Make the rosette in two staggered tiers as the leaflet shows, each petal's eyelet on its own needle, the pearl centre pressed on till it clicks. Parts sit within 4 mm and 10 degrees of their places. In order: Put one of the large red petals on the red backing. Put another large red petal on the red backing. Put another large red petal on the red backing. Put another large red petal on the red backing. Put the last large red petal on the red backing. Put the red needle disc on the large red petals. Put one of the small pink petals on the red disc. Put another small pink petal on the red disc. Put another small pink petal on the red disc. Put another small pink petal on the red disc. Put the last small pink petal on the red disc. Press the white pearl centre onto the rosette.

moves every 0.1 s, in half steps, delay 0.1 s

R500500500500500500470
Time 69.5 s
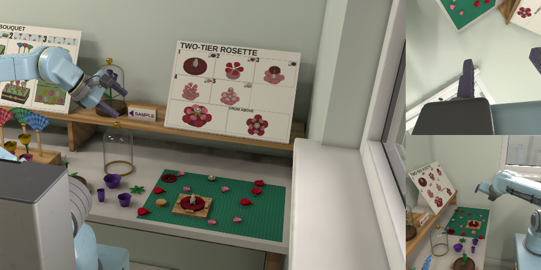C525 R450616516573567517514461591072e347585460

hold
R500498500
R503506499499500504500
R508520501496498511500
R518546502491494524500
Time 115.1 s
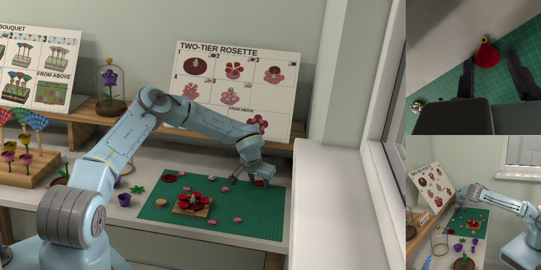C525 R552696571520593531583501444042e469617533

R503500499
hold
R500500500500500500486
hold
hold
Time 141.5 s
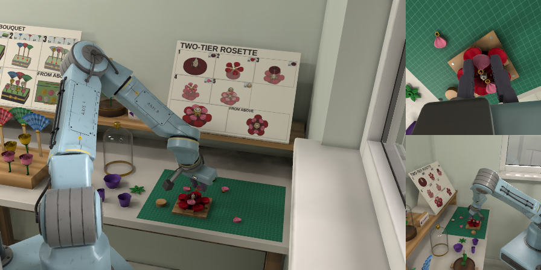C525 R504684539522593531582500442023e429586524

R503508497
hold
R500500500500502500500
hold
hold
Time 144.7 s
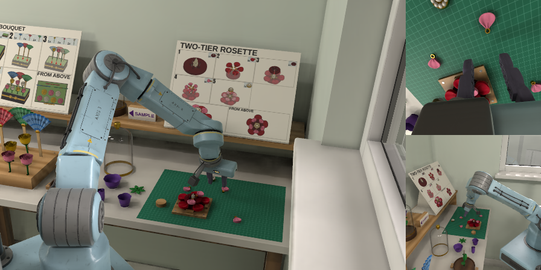C525 R519686552510596527595500468034e445594529

R528516523497484501500
R515512512500492500500
R502508505
hold
hold
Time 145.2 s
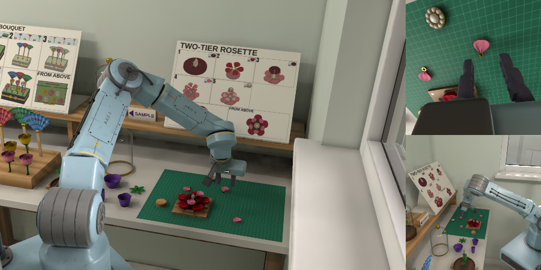C525 R523689555507596527597500476034e450598530

hold
R501502503
R502504505
R502510507
R503514510
R502518511499498502500
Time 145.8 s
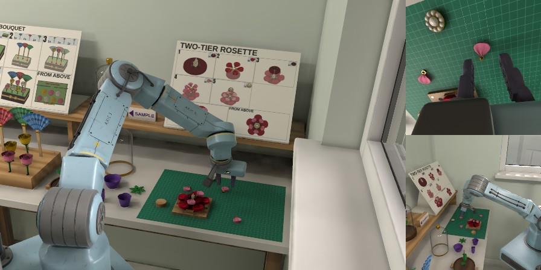C525 R523691557507596527597500475034e451599531

R502518511
R501518509
R500518506
R500512504
R501506503
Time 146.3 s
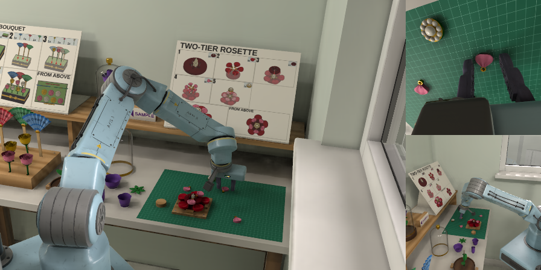C525 R523696559506596527597501476034e452603533

R503502499
R504502500
hold
hold
R500500500500500500485
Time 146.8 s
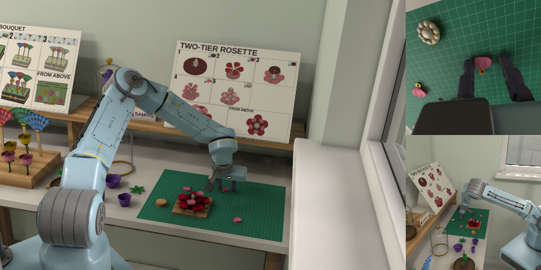C525 R524696559506596527597501476034e453604533

hold
hold
hold
R501500498500500500492
hold
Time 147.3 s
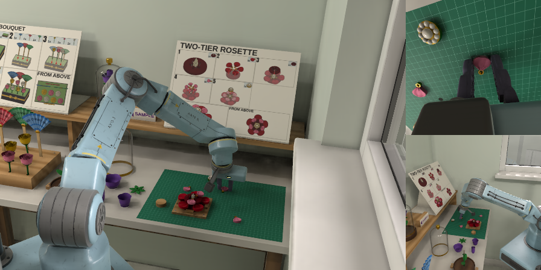C525 R524696559506596527597501476023e453604533

hold
hold
R500492500
R498484499
R495468496500496500500
R488458491498490499500
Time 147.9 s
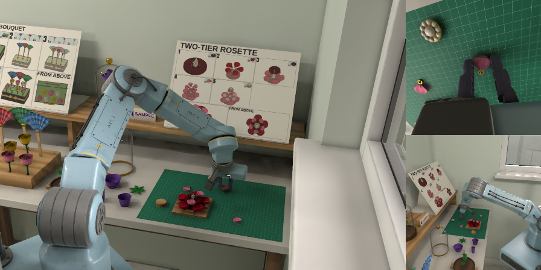C525 R523691558505596527598501478023e452601532

R472456479498476499500
R453462466496460500500
R438474454496446500500
R428486446497436501500
R426492441499434502500
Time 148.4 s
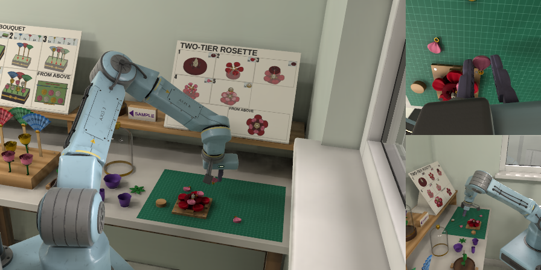C525 R510684548495597525598500518023e444590527

R429496444501436503500
R440502454501446503500
R457506467501460503500
R475510480501476503500
R488512491502488501500
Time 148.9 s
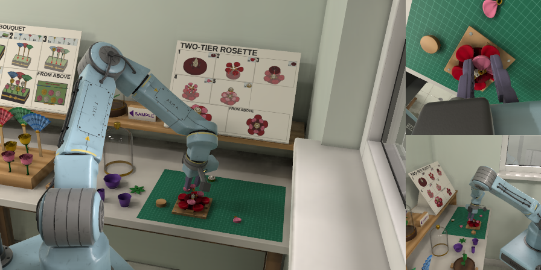C525 R496684538483596522581502558023e440585525

R497508497500496500500
hold
hold
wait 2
R501504503
R499508502
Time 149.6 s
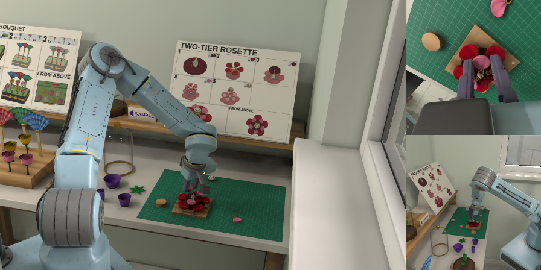C525 R496685537482596521580502560023e440586525

R500512500
R501512498501500498500
R500510500
R500506500
R500502500
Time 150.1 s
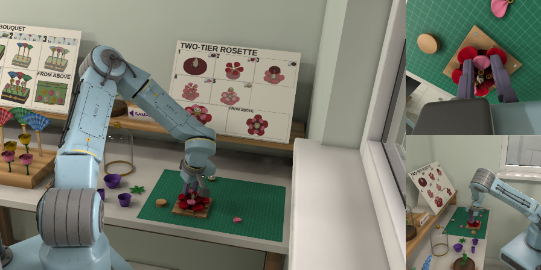C525 R496688537483596522580501560023e440588526

hold
hold
R500500500500500500510
R500500500500500500507
hold
hold
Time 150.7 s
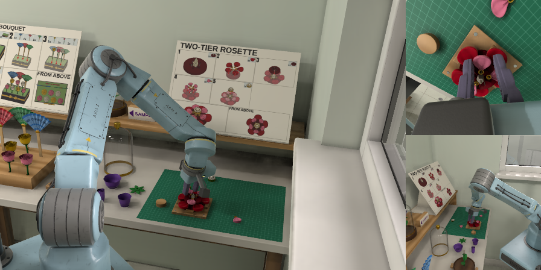C525 R496688537483596522580501560030e440588526

hold
R498498499
R498494499
R500488500
R503478499500502500500
R506464496
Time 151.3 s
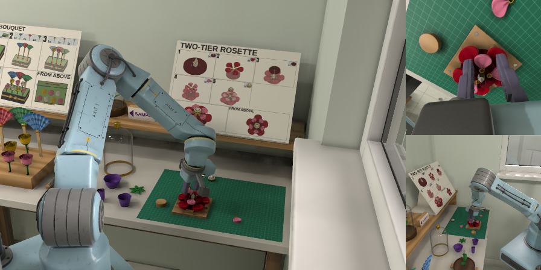C525 R496686537483596522580501559030e439586525

R518454485498506499504
R538452471496514499500
R559464456496520500500
R579480442496526500500
R591502431494530498500
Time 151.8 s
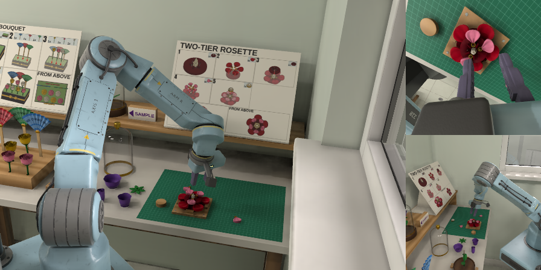C525 R506675530486597521587502549034e446581521

R595522428494532498500
R587536436496528499500
R575542447497524497500
R552542462499518497500
R530538477499510497500
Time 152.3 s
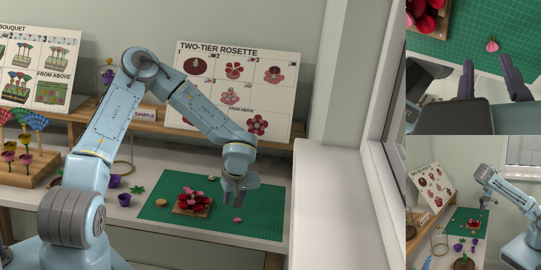C525 R528683513493598520597502525034e467590523

R512530490498504499500
R503520499500502500500
R503510499
hold
hold
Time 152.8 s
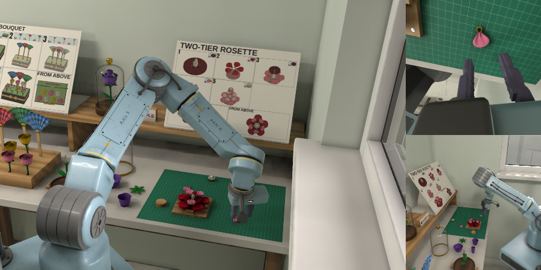C525 R531689510494598520598502521034e470593524

hold
R499502504
R498504506
R497510509
R496514511500502500500
R496518511
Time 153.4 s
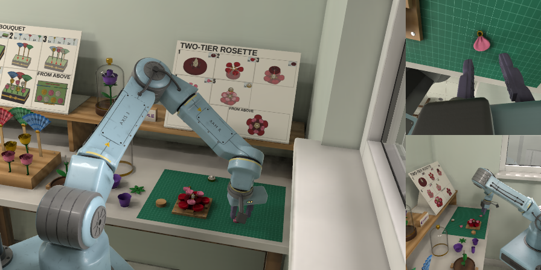C525 R530691512494598520598502521034e469595525

R498518510
R499518508
R499518504
R499514502
R499508502
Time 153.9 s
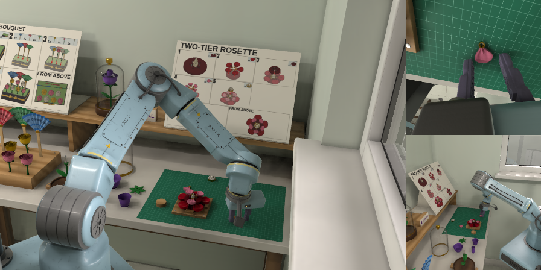C525 R530695514494598520598501521034e470598526

R502504501
R504502501
hold
hold
R500498500501500498486
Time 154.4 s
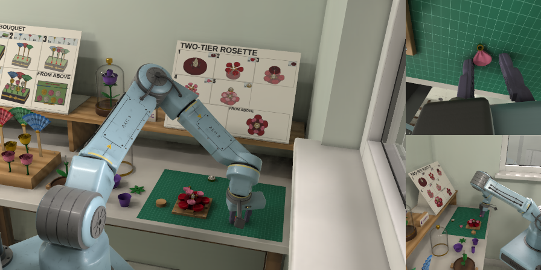C525 R530696514494598520598501521034e470598526

hold
R500500500
hold
hold
R500500500499500502492
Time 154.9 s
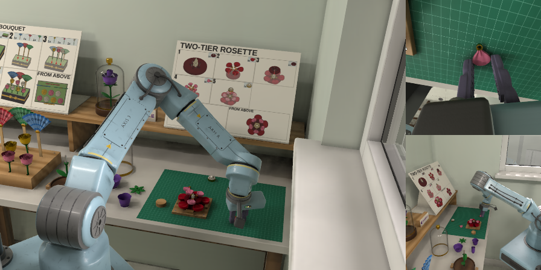C525 R530696514495598520598501521024e470598526

hold
hold
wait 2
R500496500
R498488499
R492476504500494500500
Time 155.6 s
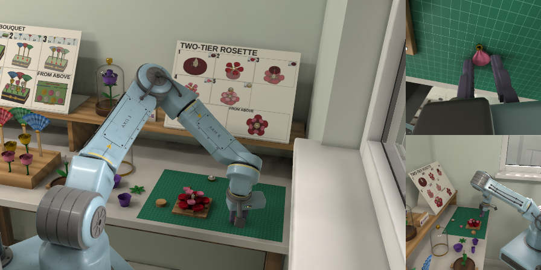C525 R530694514494598520598501521023e470597526

R482470508500484500500
R467472513498470499500
R454476519498456499500
R443478526498444499500
R440478531500438500500
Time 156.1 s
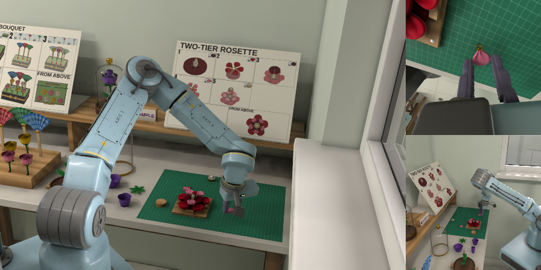C525 R522688518490598517589501546023e460592526

R440478531499440502500
R443482528501444503500
R454490521501454503500
R468498516501468503500
R483504511502482501500
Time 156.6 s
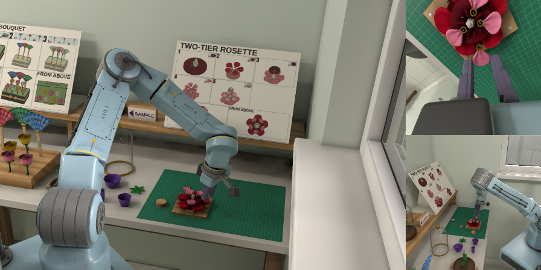C525 R508683525481598510555502583023e448590527

R492508504
R498506499500498500500
R500502500
hold
hold
hold
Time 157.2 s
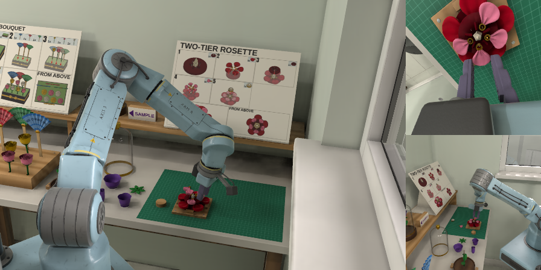C525 R506685526480598510550501587023e448590527

R502502501
R502504501
R501508498
R500510500
R500512500
R500510500
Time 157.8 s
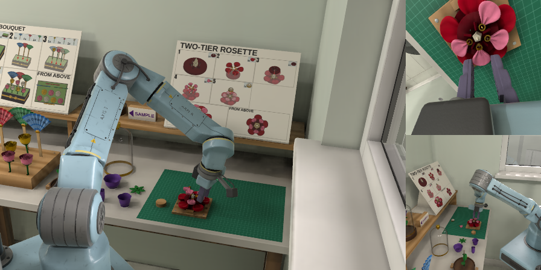C525 R506687526480598510550501587023e449592528

R500506500
R500504500
hold
hold
R500500500498500499510
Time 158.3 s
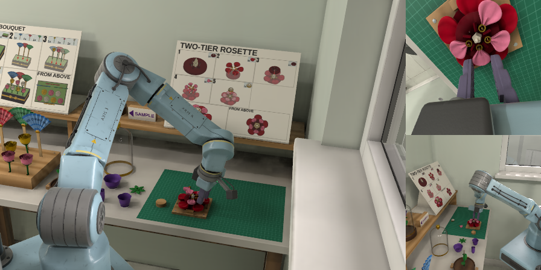C525 R506688526480598510550501586023e449592528

R500500500498500499507
R500500500500500500500
hold
hold
R498498499
R498496499
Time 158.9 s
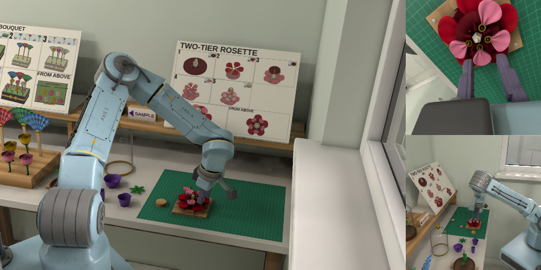C525 R506688526480598510550502586030e448592528

R498492499
R500486500
R499472502501496498500
R498462506504488495504
R495466513508476490500
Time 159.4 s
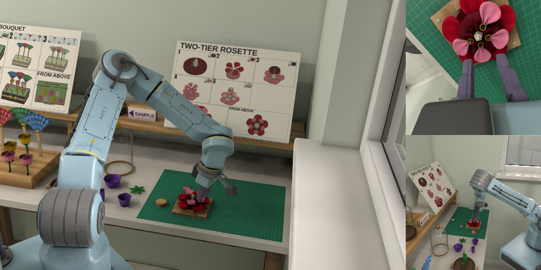C525 R506682526482598510547500588032e446588526

R492476521510462485500
R489488530514448480500
R489496536515440476500
R487502540513438471500
R487502540511436470500
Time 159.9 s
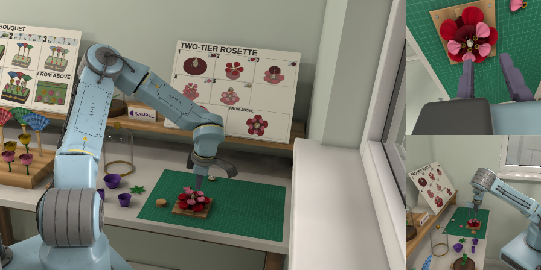C525 R503679535496599516498483599034e434588526

R487500542509434469500
R488502543507434469500
R486506544504436467500
R486512544502438467500
R485522541500444470500
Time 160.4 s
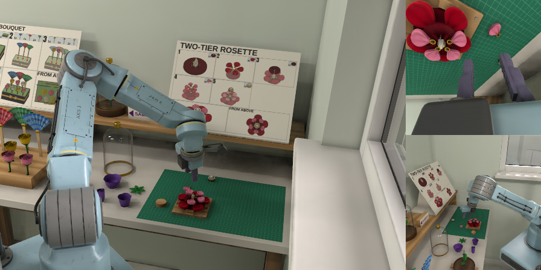C525 R500680545511597523442487580034e420595528

R488530534501452475500
R491534524501468481500
R494532515500480489500
R498524506500492496500
R499514502
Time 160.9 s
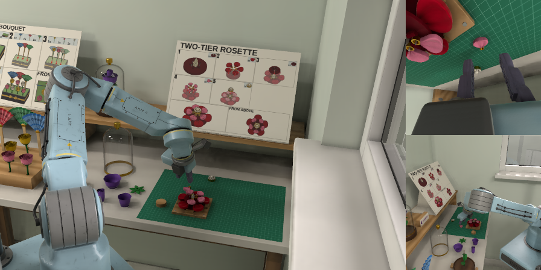C525 R498687552519594528418500557034e415605531

R500506500500500500500
hold
hold
hold
R498504499
R499508497500498500500
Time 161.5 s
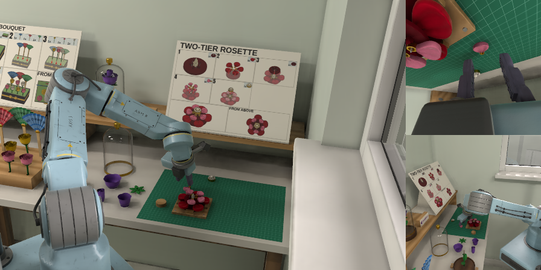C525 R498689552519594528418500557034e415606531

R501516496498496499500
R503522497498496499500
R503524503
R502522505500498500500
R502516505
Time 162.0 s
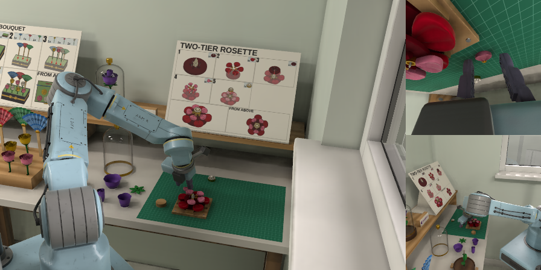C525 R499694552519594528416501555034e416610533

R501508503
R499504502
R497502501
hold
hold
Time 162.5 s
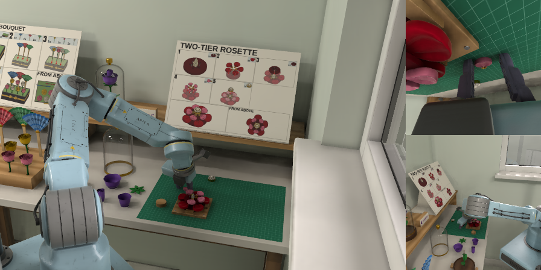C525 R498696553519594528416501554034e416611533

R500498500500500500485
hold
R499500502
hold
R500500500500500500492
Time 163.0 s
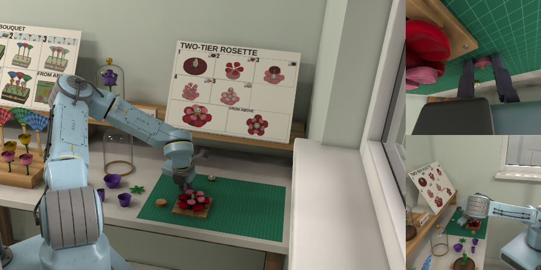C525 R498696553519594528416501554023e416611533

hold
hold
hold
R500494500500500500504
R500486500
R501474498500502500500
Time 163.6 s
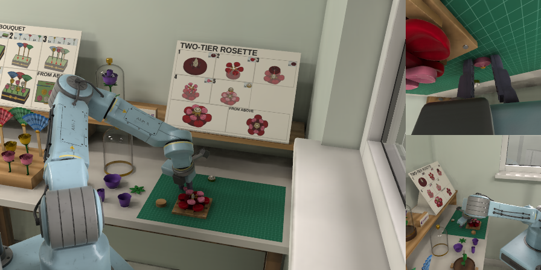C525 R498695553519594528416501554023e416609533

R500464496500504500500
R497456486499514502500
R497454473497526501500
R496462460495540502500
R491474450497552503500
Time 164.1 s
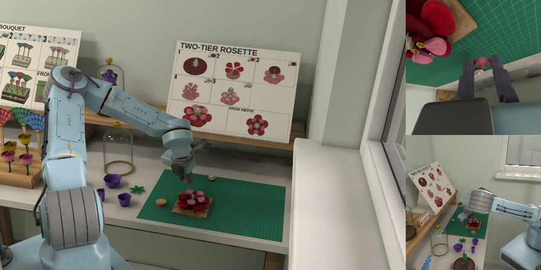C525 R498683547522595522428501570023e412601529

R489486443497558501500
R490494441498560499500
R489500443499560497500
R489504449500554496500
R491510460500542496500
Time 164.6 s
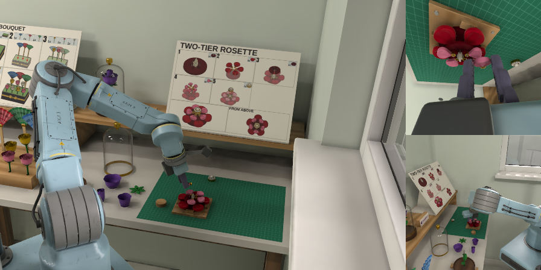C525 R495681532532595507475502597023e404600525

R495514473501530498500
R497514486501516498500
R498512495500506500500
hold
R500502500500500500500
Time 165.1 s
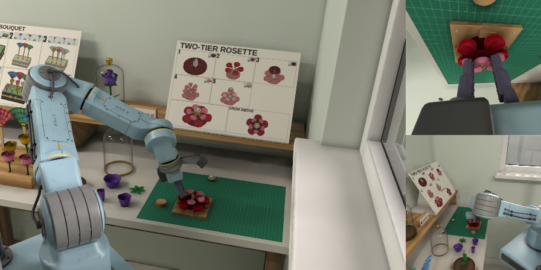C525 R494684528534594502489502599023e402602526

R500500500
hold
hold
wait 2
R500504500
R500508500
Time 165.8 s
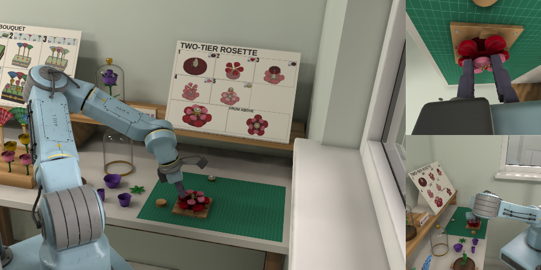C525 R494684528534594502489502599023e402602526

R500510500
R500512500
R500510500
R499506502
hold
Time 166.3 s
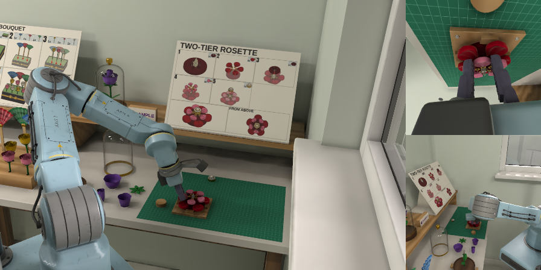C525 R494687528534594502489502599023e403604527

R500502500
hold
hold
R498500499500500500510
R498500499500500500507
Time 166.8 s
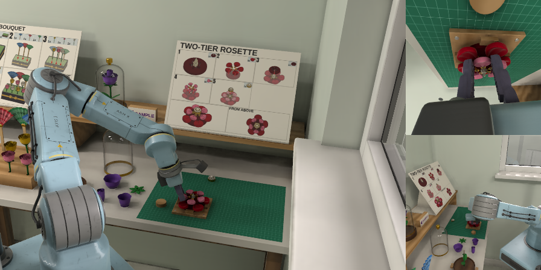C525 R494687528534594502489502599023e402604527

R500500500
hold
hold
hold
hold
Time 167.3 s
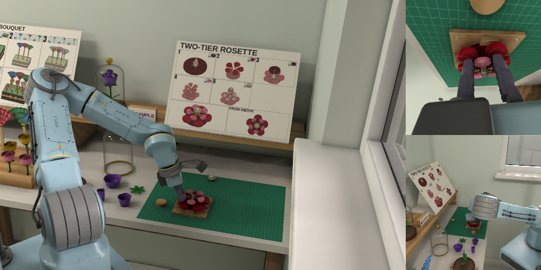C525 R494687528534594502489502599030e402604527

hold
R501498498
R501494498
R500488500
R501482503502504501500
R505474508506510502505
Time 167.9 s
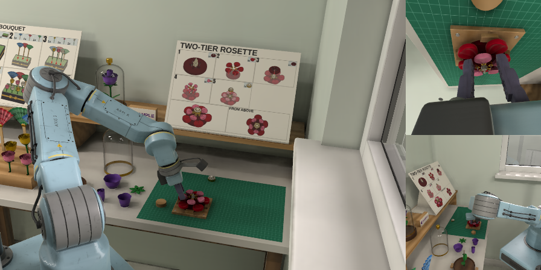C525 R494685528534594502490501600030e402602526

R511476521512520507500
R517486534519534513500
R522496544523546519500
R527502553526554522500
R528502557527558525500
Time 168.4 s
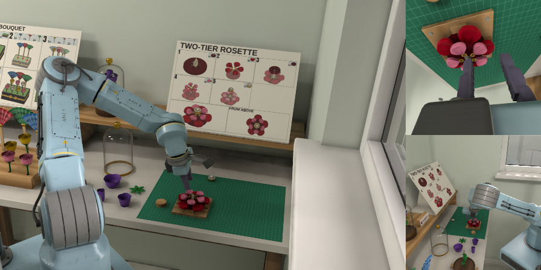C525 R499682538523597509527485595035e415595527

R530500558524558526500
R529500560524558528500
R530500562521560529500
R530498562519560530500
R532498563517560534500
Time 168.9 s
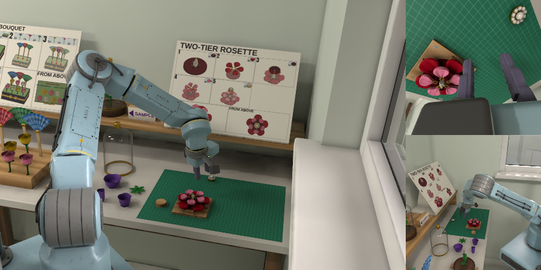C525 R507682555506598521577482561035e434592528

R532504559515556533500
R527512553512550530500
R521520542508538524500
R516524527505526517500
R508522514503514510500
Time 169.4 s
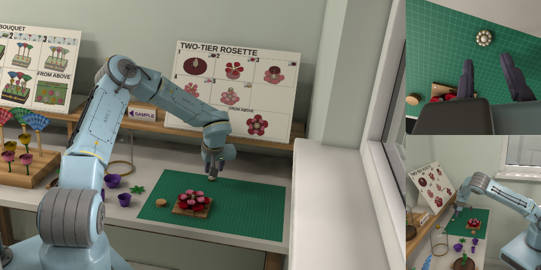C525 R514687568492595531598501522035e451596529

R502516505
R501510503
hold
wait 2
R499502502
R499504504
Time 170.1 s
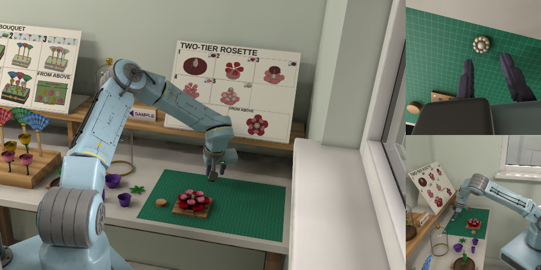C525 R514689569492595531598502521035e452598530

R497510508
R496514511501500498500
R495518513
R493520512
R497520509
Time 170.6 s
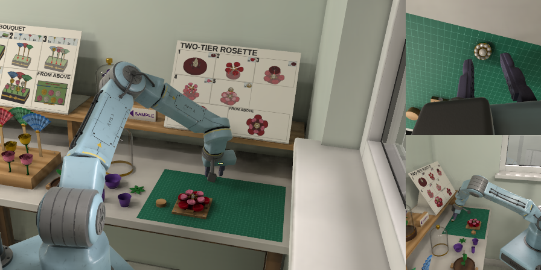C525 R513692571493595531598501521035e451601532

R497518508
R500514504
R500508504
R501504503
R504502501
